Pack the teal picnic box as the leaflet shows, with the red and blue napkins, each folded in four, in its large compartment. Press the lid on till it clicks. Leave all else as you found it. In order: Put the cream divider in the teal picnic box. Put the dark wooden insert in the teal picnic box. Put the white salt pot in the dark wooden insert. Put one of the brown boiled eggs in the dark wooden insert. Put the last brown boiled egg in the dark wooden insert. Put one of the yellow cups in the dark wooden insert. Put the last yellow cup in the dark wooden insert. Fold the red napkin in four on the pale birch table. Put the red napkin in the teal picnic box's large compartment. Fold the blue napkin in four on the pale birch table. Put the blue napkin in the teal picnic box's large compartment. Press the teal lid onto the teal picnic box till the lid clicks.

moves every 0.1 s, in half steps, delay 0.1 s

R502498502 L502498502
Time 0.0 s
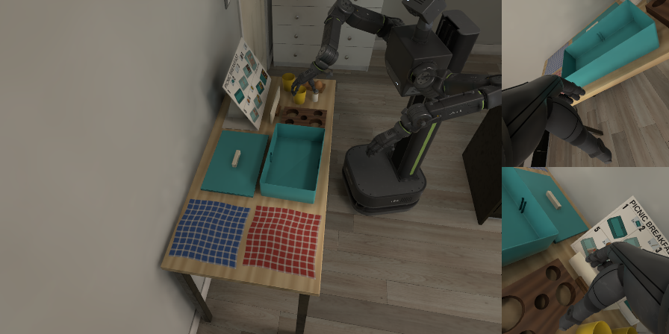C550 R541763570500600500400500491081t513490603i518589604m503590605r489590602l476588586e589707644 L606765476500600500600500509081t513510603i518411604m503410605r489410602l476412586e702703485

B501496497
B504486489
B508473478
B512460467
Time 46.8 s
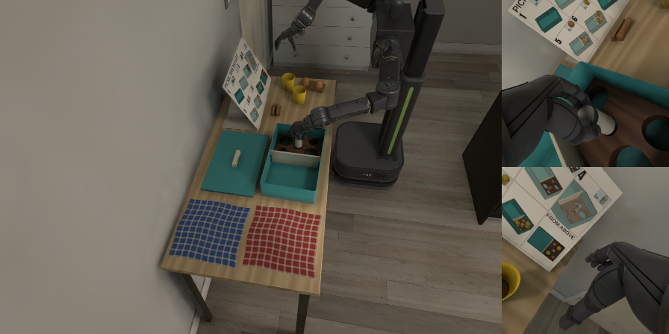C550 R526763663500600500402500520081t513490603i518589604m503590605r489590602l476588586e593707721 L531786520500600500583500444025t513481604i520444605m505442605r491464547l482465543e620737527

L502528502
L502534504498500502500
L502538504
L502540502
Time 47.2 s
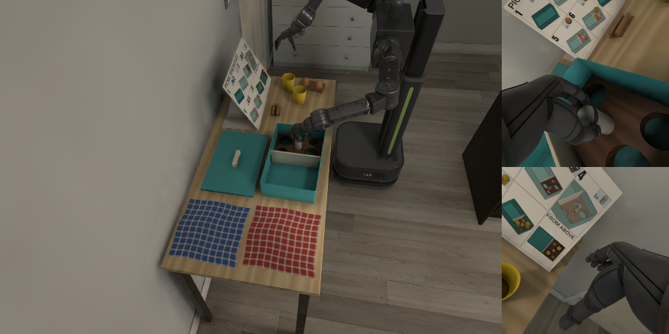C550 R526763663500600500402500520081t513490603i518589604m503590605r489590602l476588586e593707721 L531790520499600499583500444025t513481604i520444605m505442605r491464547l482465543e620737527

L502528502
hold
L504504502
hold
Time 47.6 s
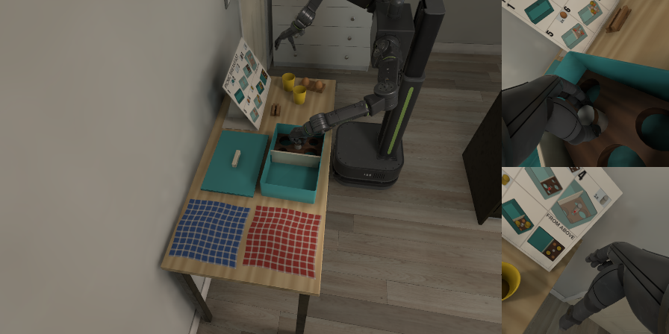C550 R526763663500600500402500520081t513490603i518589604m503590605r489590602l476588586e593707721 L531795520499600499583501444025t513481604i520444605m505442605r491464547l482465543e619739527

hold
hold
L502496502t500493499i499504499m500504499
Lt500501500i500501500m500501500
L502494502i500499500m500499500
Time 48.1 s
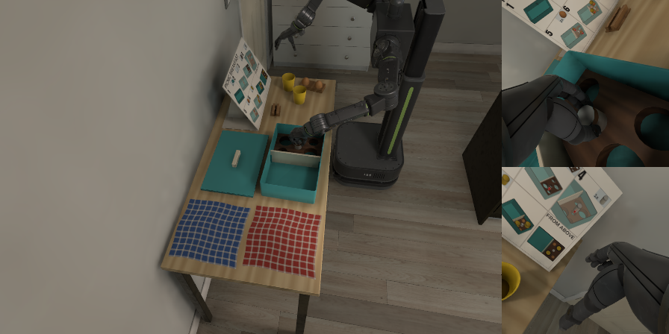C550 R526763663500600500402500520081t513490603i518589604m503590605r489590602l476588586e593707721 L531795520499600499583500444026t513481604i520443605m505442605r491464547l482465543e619738527

Lt500501500i500498500m500498500
Lt500501500i500497500m500497500
Lt500502500i500497500m500497500
Lt500507500i500491500m500492500r500500502l500502502
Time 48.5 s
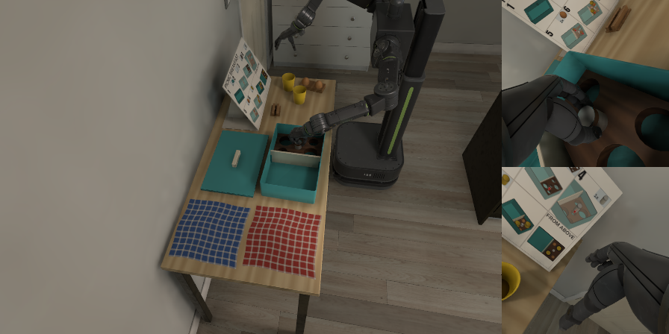C550 R526763663500600500402500520081t513490603i518589604m503590605r489590602l476588586e593707721 L531795520499600499583500444030t513483605i520441605m505440605r491464547l482465543e619738527

Lt500506500r500501503l500501502
Lt500503500r500502506l501502505
Ll500501503
Lr500500503
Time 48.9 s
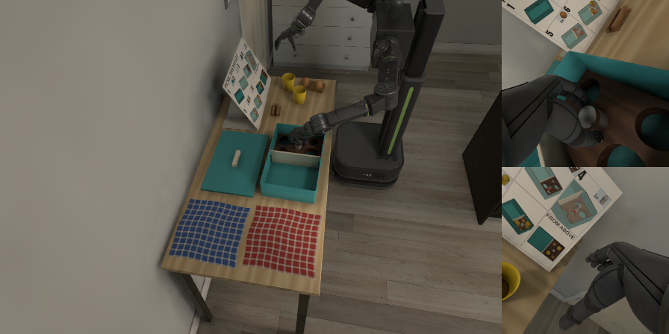C550 R526763663500600500402500520081t513490603i518589604m503590605r489590602l476588586e593707721 L531795520499600499583500444044t513489605i520433605m506432605r491466550l482466545e619738527

Ri501500500r500493501l500499501 Lr500500502l500500501
Rm501500500r500468497l501483506 Ll501500501
Ri502500500m502500500r501447475l505456499 Lr500500502l501500501
Rr502455458l506448476 Ll500500501
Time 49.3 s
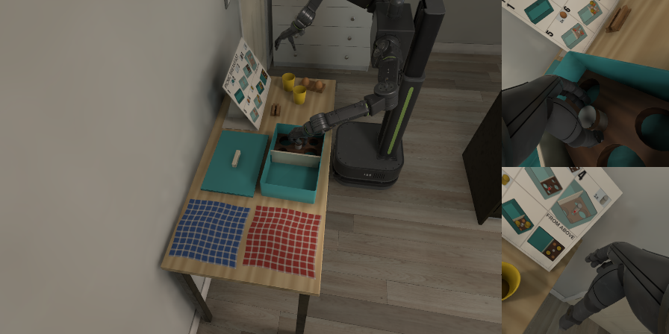C550 R526763663500600500402500520081t513490603i518589604m504590605r489578603l477583588e593707721 L531795520499600499583500444044t513489605i520432605m506432605r491466554l482467548e619738527

Rr501478462l504466460 Ll500500501
Ll500500501
Rl500501485
Rr501500498l500500496
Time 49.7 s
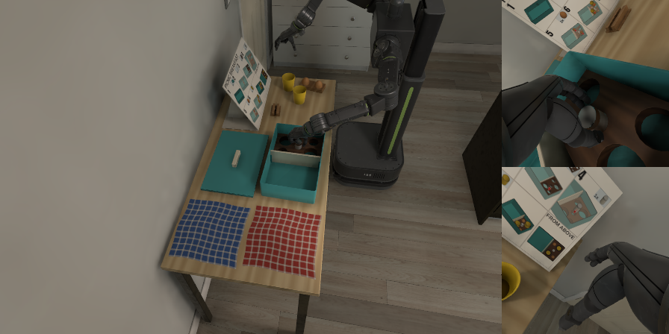C550 R526763663500600500402500520081t513489603i520589604m505590605r491533560l482532555e593707721 L531795520499600499583500444044t513489605i520432605m506432605r491466555l482467549e619738527

R510502496500496500500t500505501i500492501m500494500r500501496l500500498 L504484502
R525510485502490500500t500511501i500486501m500489500 L504462502
R545520470502480500500t500512501i500487500m500488500 L506434510500494500500
R566532455504470500500t500511500i500496500m500489500r500500499 L513412526502482500500
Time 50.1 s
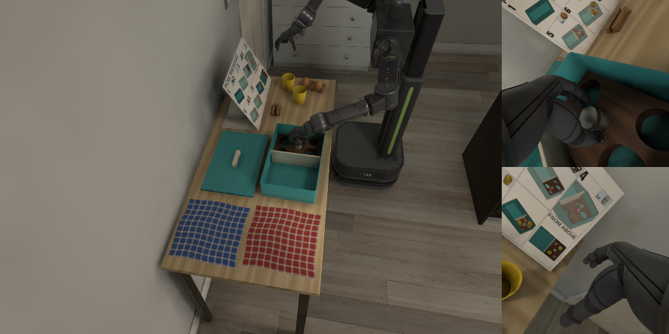C550 R527764663500600500402500518075t513495604i520581606m505584605r491534556l482533550e593707721 L531793520499600499583500444044t513489605i520432605m506432605r491466555l482467549e620738527

R580540445506462500500t500505500i500497500m500495500 L518414557502474500500e546452494
R590544439506458500500t500503500i500496500 L524434593502476500500e550450496
R596546436506456500500t500513500i500491500m500494499r500500498l501500498 L525458625502482500500e540458499
R596548434506456500500t500504500i500499500m500498500r500499500l501500500 L525474641502488500500
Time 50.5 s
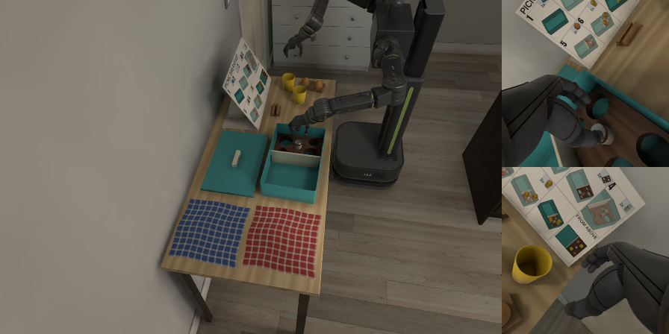C550 R538770654500600504400500500057t513504604i520573605m505574605r491534555l482533550e593707721 L533781527499600499589500454044t513489605i520432605m506432605r491466555l482467549e626731526

R598550434506454500500t500498500i500503500 L526482649502490500500
R598550434506454500500i500504500r500500501l500500501 L526486651502492500500
R596548434504456500500t500496500m500501500 L526486653502492500500
R592544439504458500500m500501500 L526486653502492500500
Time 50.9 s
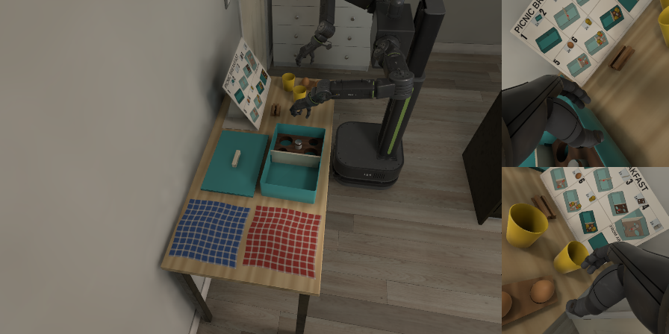C550 R553778644498600507403500475053t513507605i520573605m505572605r491533555l482533550e592708717 L536777550499600499592500460044t513489605i520432605m506432605r491466555l482467549e630725526

R580538445504464502500 L524486649502492500500
R564530458502470502500 L523486645502494500500
R543522472502480500500 L521488627502494500500
R525512485 L518490603502494500500
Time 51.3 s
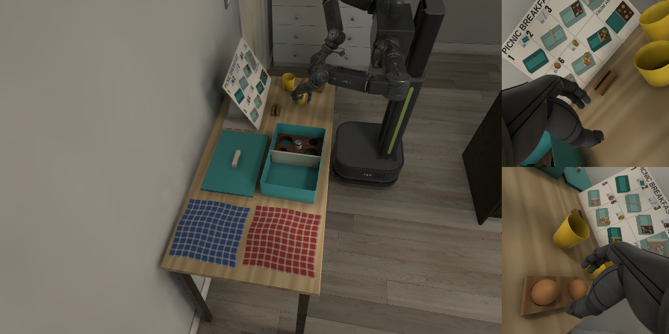C550 R566784635495599509411500455055t513506605i520573605m505573605r491534556l482533550e590710711 L540775574500600499593500464044t513489605i520432605m506432605r491466555l482467549e625728526

L513490570
R506500500500498500500 L507494540
hold
hold
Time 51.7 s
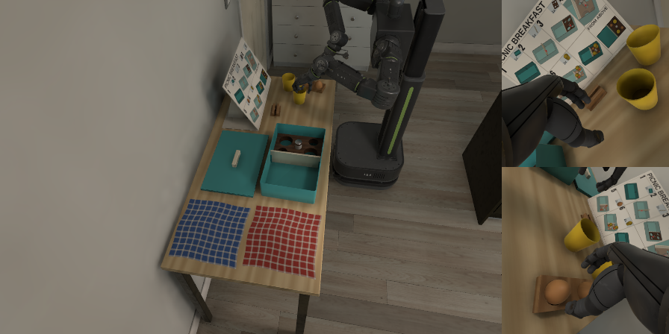C550 R569786633495599509413500451055t513506605i520573605m505573605r491534556l482533550e590711710 L542774587500600500594500466044t513489605i520432605m506432605r491466555l482467549e618738527

L502498502
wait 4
R504498502
hold
hold
R502498502
